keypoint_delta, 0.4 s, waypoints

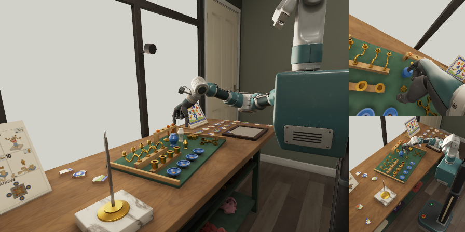R 21 231 975, -9 99 -9, -66 1 75, 50, tips 15 2 124, 15 91 125, 6 44 74, -10 40 66, -21 39 59. Base. Camera 399, -1 19 98, 100 4 0

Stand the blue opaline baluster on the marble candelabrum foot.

R495545590412487488467486508t500501500i500500500m501500500r500501500l501500500
